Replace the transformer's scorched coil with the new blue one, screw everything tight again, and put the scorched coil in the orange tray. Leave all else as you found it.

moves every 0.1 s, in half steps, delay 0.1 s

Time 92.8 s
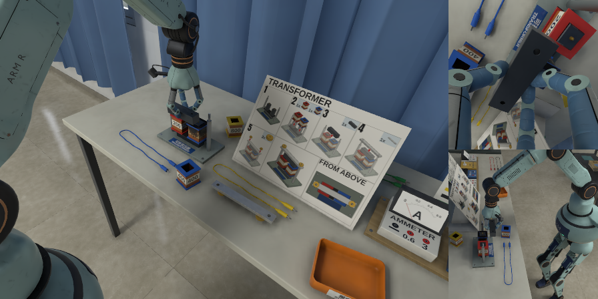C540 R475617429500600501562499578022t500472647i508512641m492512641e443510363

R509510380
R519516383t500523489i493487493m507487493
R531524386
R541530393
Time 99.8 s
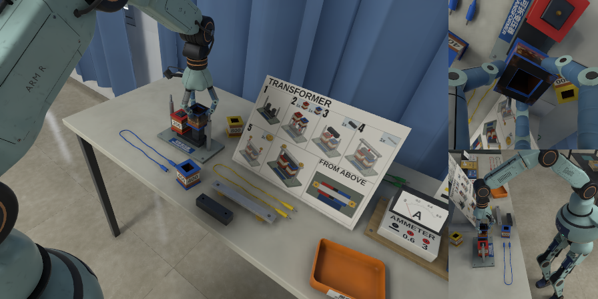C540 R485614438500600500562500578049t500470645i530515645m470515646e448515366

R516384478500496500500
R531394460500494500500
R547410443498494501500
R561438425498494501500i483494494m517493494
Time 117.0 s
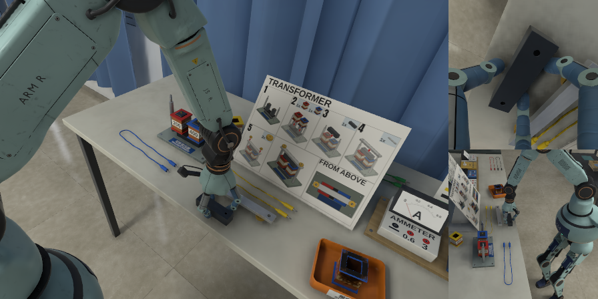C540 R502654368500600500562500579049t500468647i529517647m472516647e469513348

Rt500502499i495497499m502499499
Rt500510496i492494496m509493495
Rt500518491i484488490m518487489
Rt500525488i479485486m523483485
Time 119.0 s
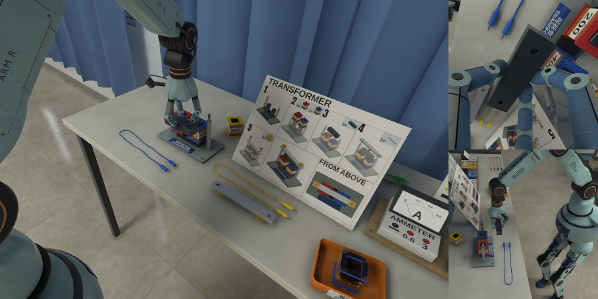C540 R475620425500600499563500578023t500470647i511510642m490510643e443507360

R519506594
R518522562
R511522530
R504510509
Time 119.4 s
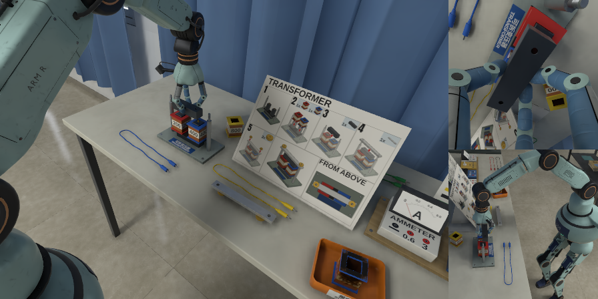C540 R478621445500600499563501578023t500470647i511509643m490510643e446522373

hold
hold
hold
R503504501
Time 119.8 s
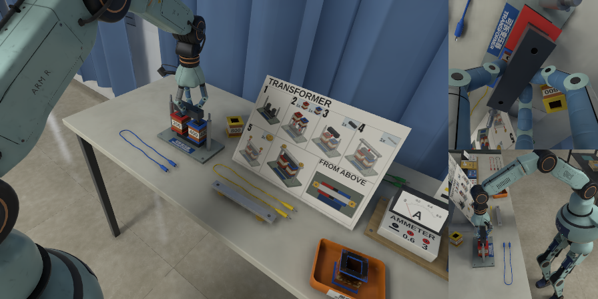C540 R479623446500600500563500578023t500470647i511509643m490510643e447524374

R503512503500502500500t500528486i504484496m497483496
R503514501
R500508500
R500506500
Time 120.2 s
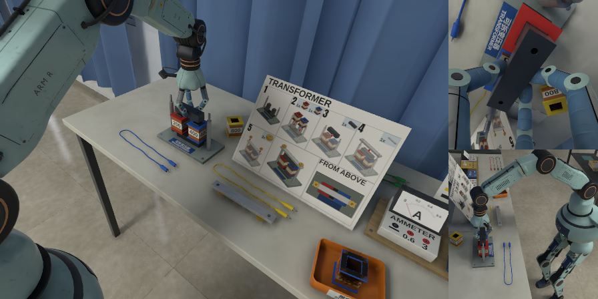C540 R479626447500600500563500578023t500470647i511510642m490510643e447525374

R500506500
R500504500
hold
hold
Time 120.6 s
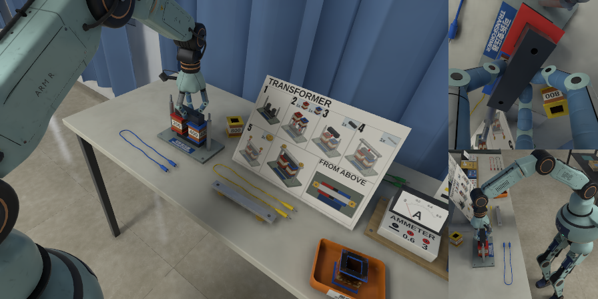C540 R479628447500600500563500577023t500470647i511509642m490510643e448526375

R500500500t500515495i501494499m500493499
R500498500t500499500i500499500m500499500
R500494500t500498500i502501500m498501500
R500490500t500496500i504501500m496501500
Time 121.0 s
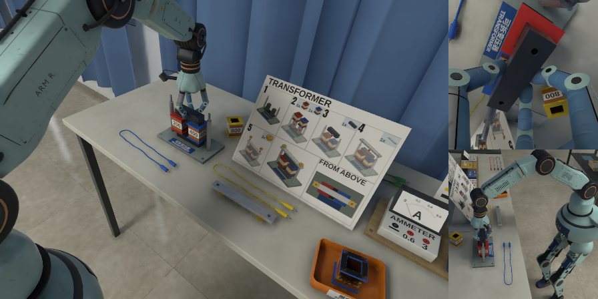C540 R479628447500600500563500577025t500468647i511510642m490511643e448526375

R501472497t500491500i515507502m484507502
R503452492t500490499i520508503m479509502
R514436472t500497499i517507503m482507502
R529432450498498501500t500503500i509503502m491503502
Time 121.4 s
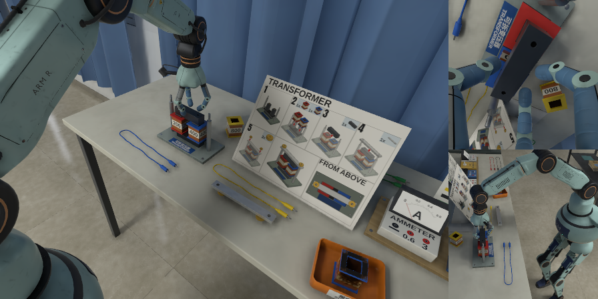C540 R480622446500600500563500577048t500460647i523515644m477516645e447524373

R545448424
R558472403498498501500
R564492391
R564510391496498502500
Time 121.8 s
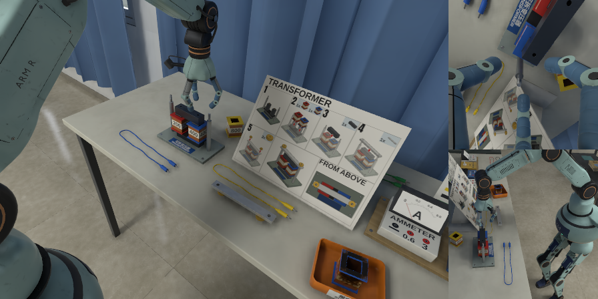C540 R489611431500600500562500578059t500462647i532519646m468519647e449512362

R563524394
R564532396
R562540397498500501500
R559548400496498502500
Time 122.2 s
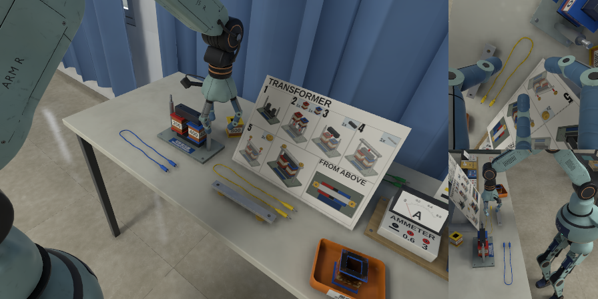C540 R503615407499600499561502579058t500463647i532519646m468519647e455506352

R558558403
R556564408
R549574418
R541582430497500499500
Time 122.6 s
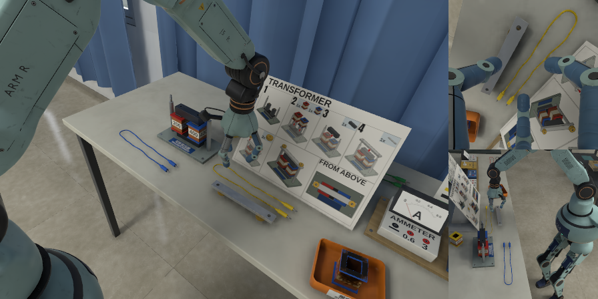C540 R517629384497600498561504579058t500463647i532519646m468519647e467510346

R526574454
R515558478497502499500
R505532491
R501512497500500500500
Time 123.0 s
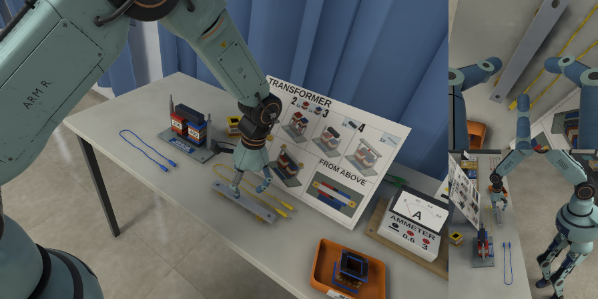C540 R522643375497600496561505579058t500463647i532519646m468519647e473516347

R500500500
hold
R500502500
R500520500
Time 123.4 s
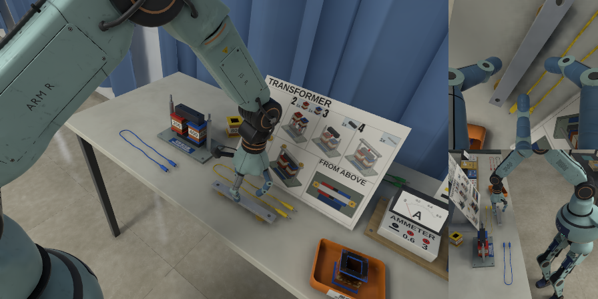C540 R522644375497600496561505579058t500463647i532519646m468519647e473517347

R500538500
R501542502
R501532502
R500518500
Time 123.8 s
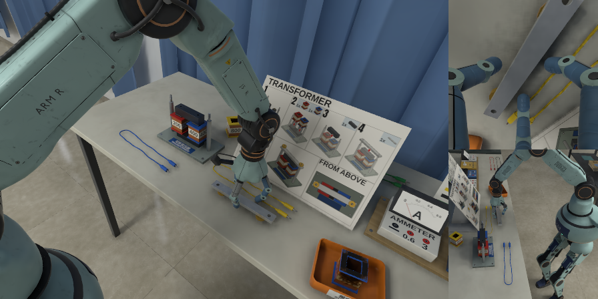C540 R522652375497600496561505579058t500463647i532519646m468519647e476521349

hold
hold
hold
Rt500512500i490494501m510494500
hold
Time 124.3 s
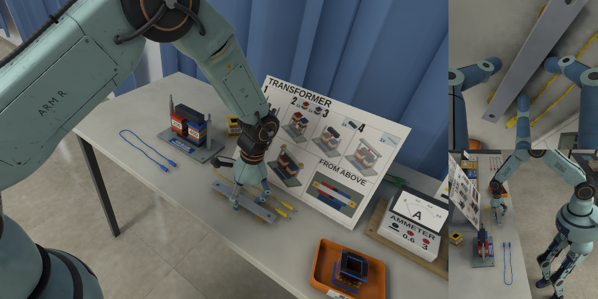C540 R522653375497600496561505579058t500463647i532519646m468519647e477522349

Rt500513500i490494500m511493500
Rt500506500i492495500m508495500
Rt500505498i494497497m505497498
Rt500511494i488492493m511493493
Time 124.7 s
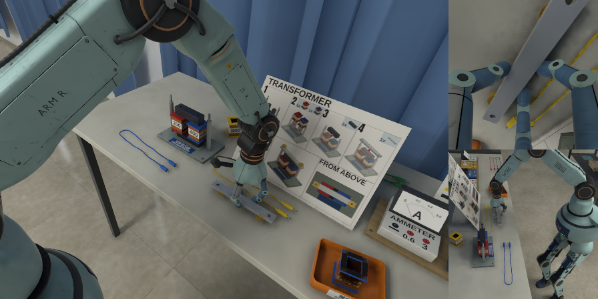C540 R522653375497600496561505579035t500474648i522513647m478513647e477522349

Rt500517491i483488489m516489489
Ri488489492m513489492
R500492500t500519492i491488495m509488495
R500480500t500518493i497489498m503489498
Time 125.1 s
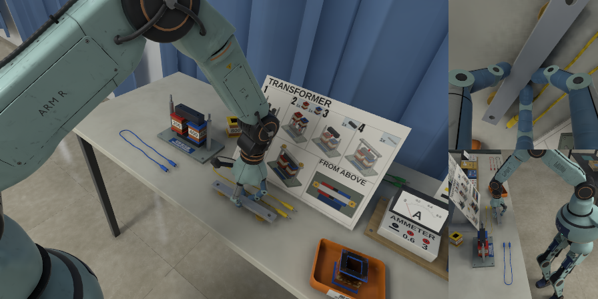C540 R522653375497600496561505579022t500475646i511511642m489511642e477522349

R494458507i498488498m501488498
R485436522
R473420544i499487496m501487497
R460414568i491491493m509491494
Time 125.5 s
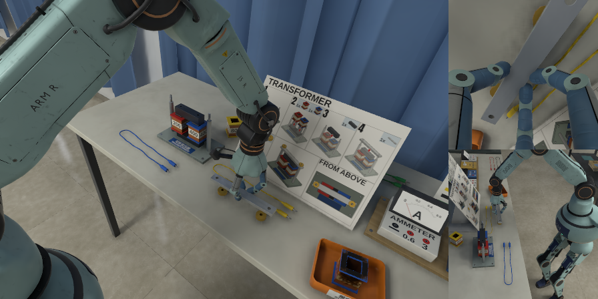C540 R521645377497600496561505579021t500474647i511510643m489510643e473517348

R449416583498502501500
R445426589
R441432595501502502500i495490496m505491496
R440438598
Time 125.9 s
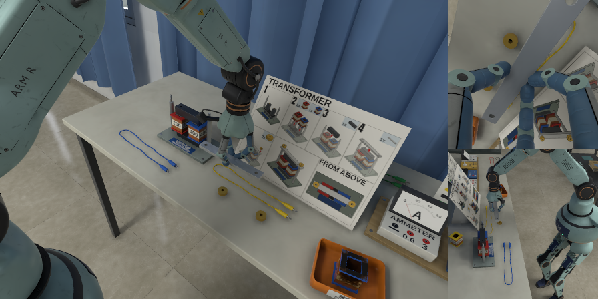C540 R511627394497600495562505579018t500475647i508511641m492511642e461510351

R439446601
R438452603
R438460603i495491495m505491495
R436466604501502502500
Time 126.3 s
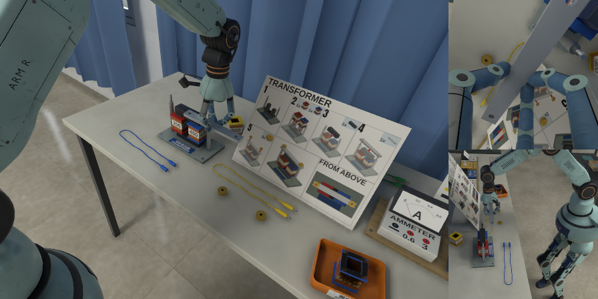C540 R497615416497600496562505578019t500475647i508511642m492511642e453509357

R435476607
R438488603
R451508582
R467526554
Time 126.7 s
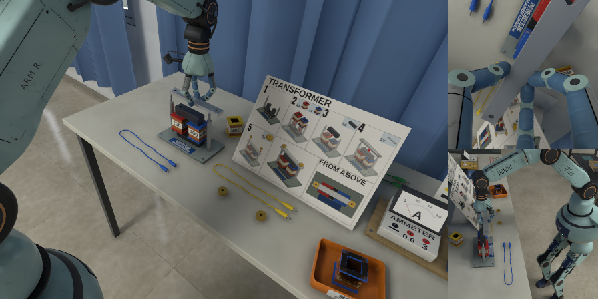C540 R483610439497600496563505578018t500475647i508511641m492511641e448517368

R483528527
R495514509
hold
hold
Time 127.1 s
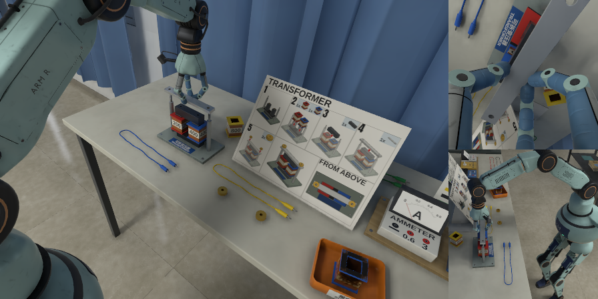C540 R479614446497600496563505578018t500475647i508511641m492511641e447523373

hold
R503506501493498505500
R503512503487498510500
R503514503
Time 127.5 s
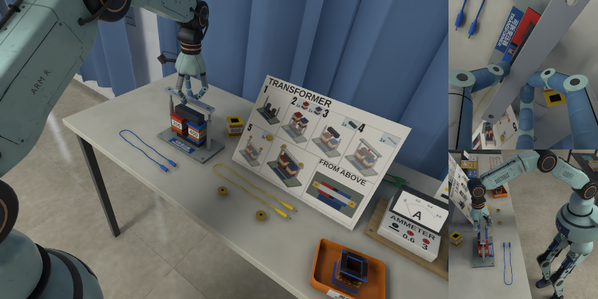C540 R479614446495600494562507578018t500475647i508511641m492511641e448525374

R503512501497500503500
R499510498
R500508500
R500504500
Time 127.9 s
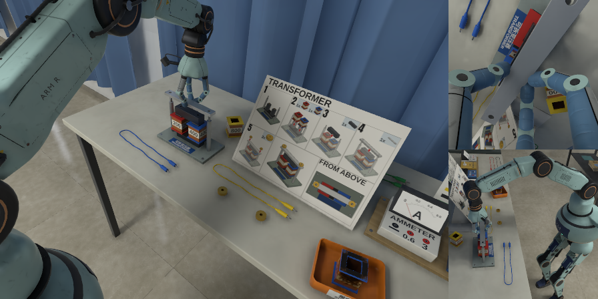C540 R479618446492599490562513578018t500475647i508511641m492511641e449530377

hold
hold
hold
R500506500
R500514500
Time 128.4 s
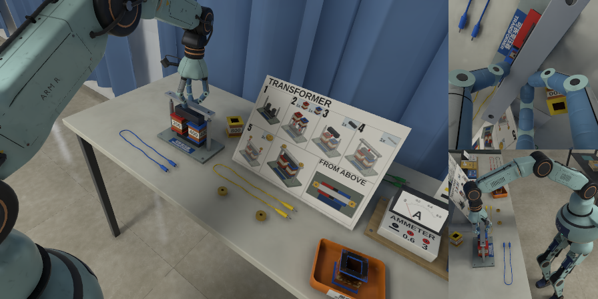C540 R479618446492599490562513578018t500475647i507511641m492511641e449530377

R500514500
R502508499
R503504501
R501502502
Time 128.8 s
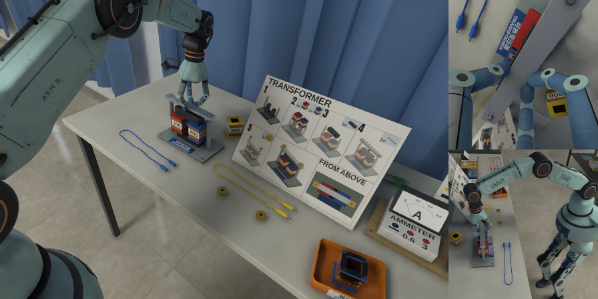C540 R479621446492599490562513578018t500475647i507511641m492511641e450531377

R496502502
R496502502
R497502499
R498504496
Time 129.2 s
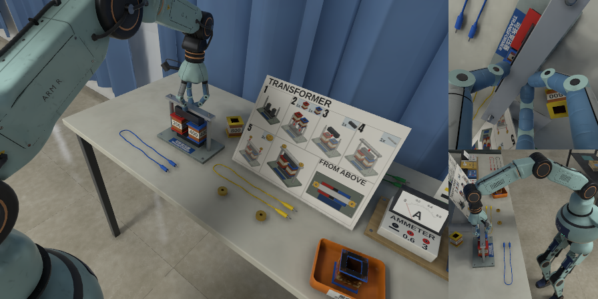C540 R479621446492599490562513578018t500475647i507511641m492511641e450532377

R500506500
R501506502
R501508502
R500506500
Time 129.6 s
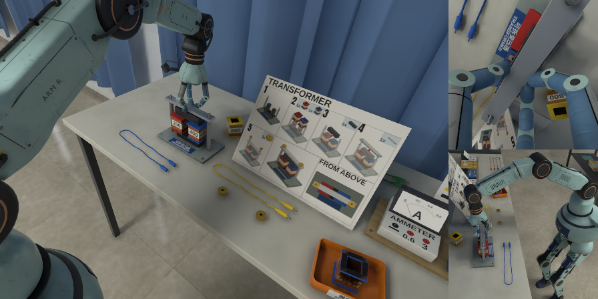C540 R479623446492599490562513578018t500475647i507511641m492511641e450532378

R500504500
hold
hold
Rt500516493i496494498m503494498
